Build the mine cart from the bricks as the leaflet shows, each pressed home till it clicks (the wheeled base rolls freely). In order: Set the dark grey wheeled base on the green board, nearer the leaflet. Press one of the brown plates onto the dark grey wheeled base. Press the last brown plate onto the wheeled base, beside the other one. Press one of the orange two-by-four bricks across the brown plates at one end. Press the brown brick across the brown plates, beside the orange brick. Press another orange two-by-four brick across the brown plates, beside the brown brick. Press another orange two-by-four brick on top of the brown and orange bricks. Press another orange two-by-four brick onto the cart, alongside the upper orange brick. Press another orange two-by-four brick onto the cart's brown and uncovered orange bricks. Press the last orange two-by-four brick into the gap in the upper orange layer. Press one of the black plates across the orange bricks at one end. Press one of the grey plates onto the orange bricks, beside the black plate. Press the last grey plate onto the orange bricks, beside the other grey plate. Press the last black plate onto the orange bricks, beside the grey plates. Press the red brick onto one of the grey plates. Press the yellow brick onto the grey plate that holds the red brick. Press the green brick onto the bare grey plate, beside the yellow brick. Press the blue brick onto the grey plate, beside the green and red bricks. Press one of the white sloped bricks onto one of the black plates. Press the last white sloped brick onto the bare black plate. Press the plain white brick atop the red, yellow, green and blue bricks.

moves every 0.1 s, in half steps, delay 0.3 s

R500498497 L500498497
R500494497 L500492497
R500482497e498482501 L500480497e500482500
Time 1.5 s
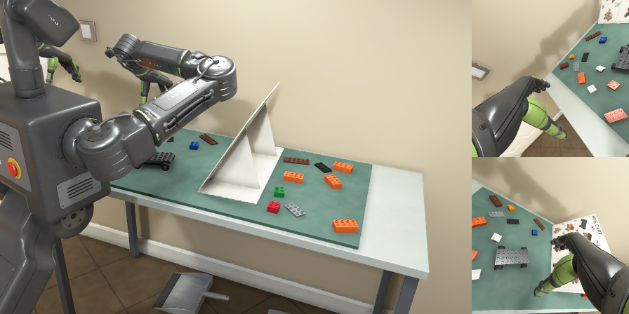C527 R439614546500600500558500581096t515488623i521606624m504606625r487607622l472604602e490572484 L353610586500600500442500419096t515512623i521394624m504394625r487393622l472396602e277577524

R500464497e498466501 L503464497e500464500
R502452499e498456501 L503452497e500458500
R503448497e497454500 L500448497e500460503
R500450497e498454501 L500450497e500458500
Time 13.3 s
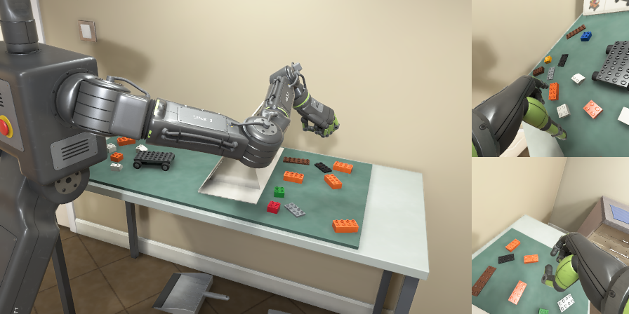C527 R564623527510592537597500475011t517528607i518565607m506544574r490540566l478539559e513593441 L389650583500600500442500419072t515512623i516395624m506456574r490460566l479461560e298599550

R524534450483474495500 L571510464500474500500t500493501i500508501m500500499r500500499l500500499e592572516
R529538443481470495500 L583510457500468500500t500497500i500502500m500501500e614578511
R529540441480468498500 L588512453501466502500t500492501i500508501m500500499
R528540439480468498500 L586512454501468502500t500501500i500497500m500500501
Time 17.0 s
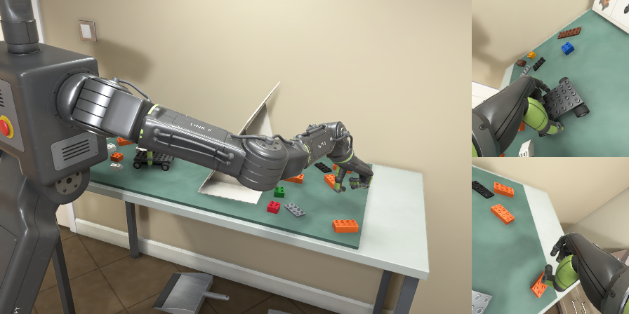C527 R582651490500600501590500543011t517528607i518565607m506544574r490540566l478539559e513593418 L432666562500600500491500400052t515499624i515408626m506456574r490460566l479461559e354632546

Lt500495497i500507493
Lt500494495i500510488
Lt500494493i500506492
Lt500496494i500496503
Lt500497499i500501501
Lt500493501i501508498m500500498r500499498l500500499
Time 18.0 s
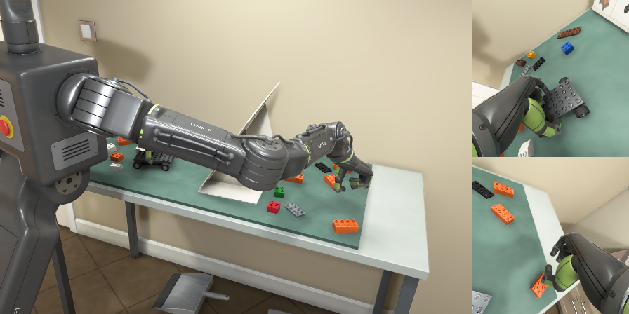C527 R582651490500600501590500543011t517528607i518565607m506544574r490540566l478539559e513593418 L432666562500600500491500400040t515491618i515417618m506456573r490460565l478461559e354632546

Lm500500497l501499498
Lm500500497r500500497l500500498
Lm500500497l500500498
L497492500
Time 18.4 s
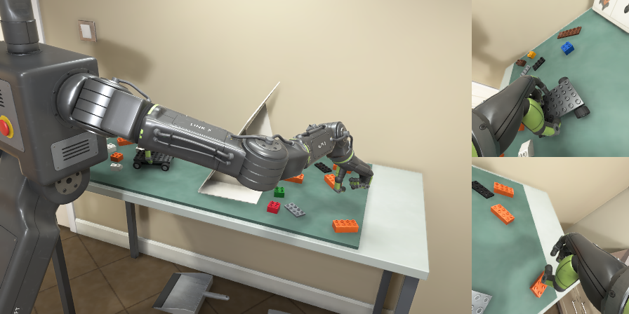C527 R582651490500600501590500543011t517528607i518565607m506544574r490540566l478539559e513593418 L432666562500600499491499400039t515491618i515417617m506456569r490460562l479460555e354632546

L497482500m500500497r500499497l500499498
L502470496500506500500
L510462490500514500500
L517466486500522500500m500499498r500499499l500499499
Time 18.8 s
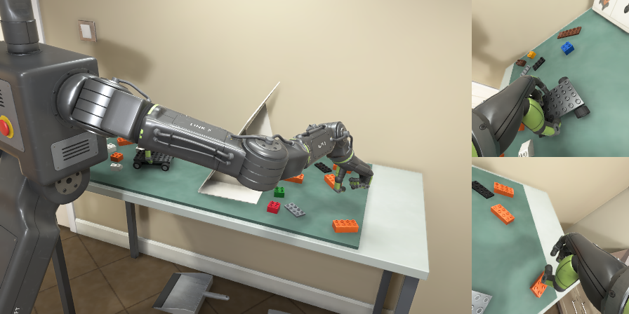C527 R582651490500600501590500543011t517528607i518565607m506544574r490540566l478539559e513593418 L432665562500600499491499400039t515491618i515417617m506456566r490460559l479460553e354632546

L523478481500528500500
L525490477500532500500
L525494477500534497500i501510499r499499499
L521494463499530498500e505494506
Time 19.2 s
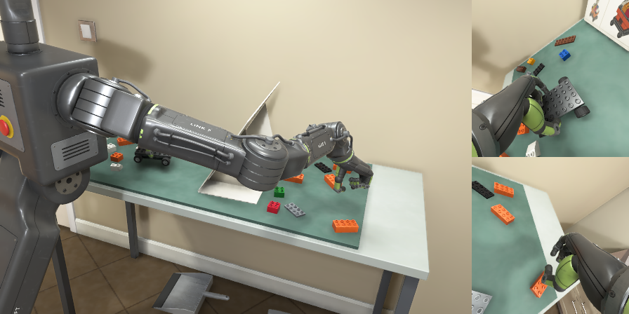C527 R582651490500600501590500543011t517528607i518565607m506544574r490540566l478539559e513593418 L435659560500600500481500402039t515490618i515417617m506456564r490459557l478459552e356630548

L515494439500522500500e517502496
L507494423e525514483
L495496420499494498500e527522470
L488498428499486498500e527522466
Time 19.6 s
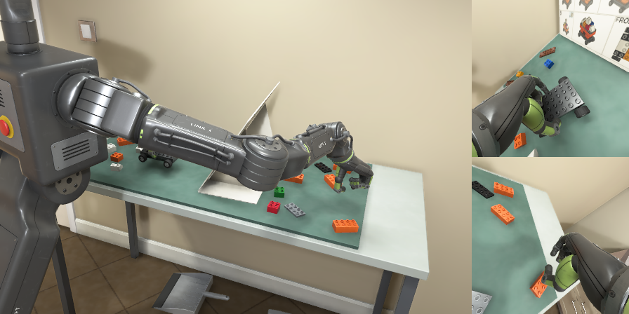C527 R582651490500600501590500543011t517528607i518565607m506544574r490540566l478539559e513593418 L440658554500600499458499409039t515490618i515417617m506455562r490458556l478458551e357629549

L487502442500486500500
L489504460500488500500
L492508478
L495506491500498500500
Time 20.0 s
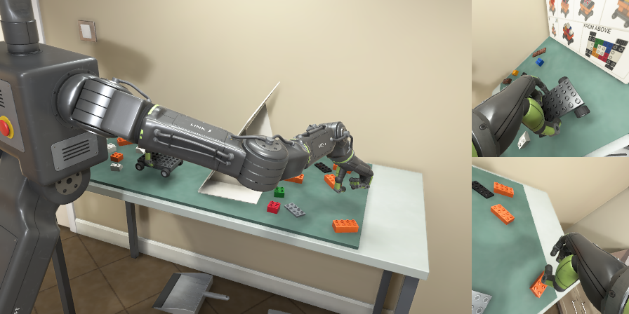C527 R582651490500600501590500543011t517528607i518565607m506544574r490540566l478539559e513593418 L440658536501600500460500408039t515490618i515417617m506455562r490458556l478458551e363634542

hold
hold
L497498500
hold
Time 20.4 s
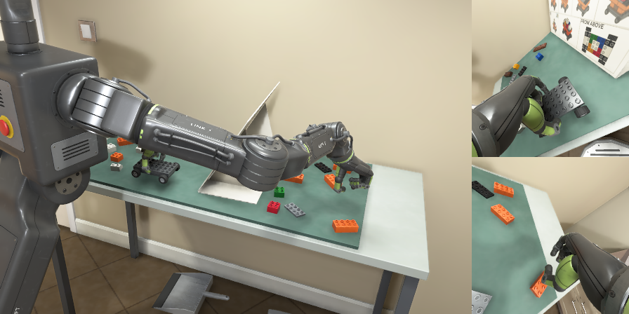C527 R582651490500600501590500543011t517528607i518565607m506544574r490540566l478539559e513593418 L439659532501600500464500407039t515490618i515417617m506455562r490458556l478458551e363635540

hold
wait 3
L497508500
L497518497
L497526497
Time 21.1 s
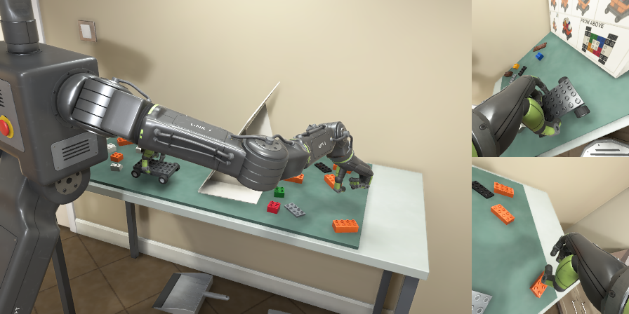C527 R582651490500600501590500543011t517528607i518565607m506544574r490540566l478539559e513593418 L439659532501600500464500407039t515490618i515417617m506455562r490458556l478458551e363635540

L497528500
L497522500
L497512500
hold
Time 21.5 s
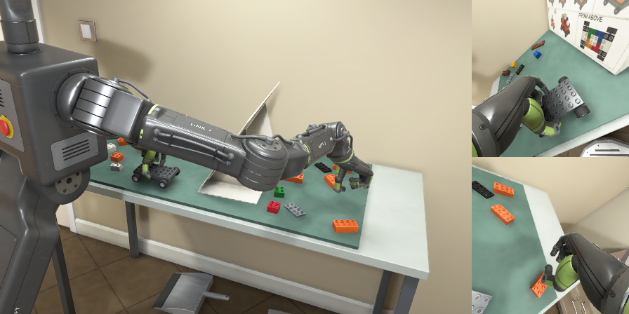C527 R582651490500600501590500543011t517528607i518565607m506544574r490540566l478539559e513593418 L439665531500600500464500407039t515490618i515417617m506455562r490458556l478458551e362637539

hold
L499500498t500492499i501508499
Lt500497500i500503500
Lt500501502i500499502
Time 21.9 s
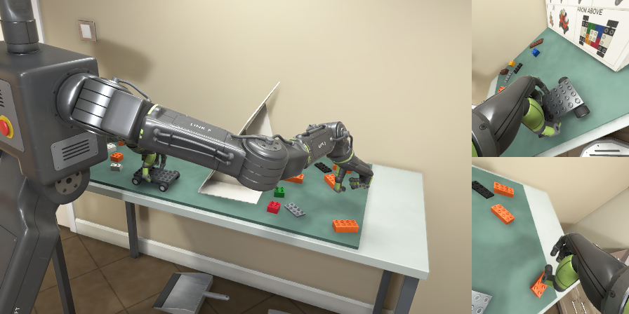C527 R582651490500600501590500543011t517528607i518565607m506544574r490540566l478539559e513593418 L439667531500600499464500407039t515490618i515417617m506455562r490458556l478458551e361637538

Lt500503505i500497505
Lt498503506i500499507
Lt500505505i500494507m500501505r500500503l500501501
Lt501504502i500495504m500501506r500501504l501502505
